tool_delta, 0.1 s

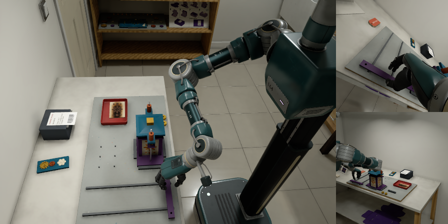R 61 833 454, 1 100 0, -100 1 -9, 28, tips 15 25 124, 24 68 125, 6 68 125, -10 40 66, -21 39 60. Base. Camera 916, 4 71 70, 100 -6 0

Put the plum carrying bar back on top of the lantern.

R510504523500501500499t500500500r500500500l500500500
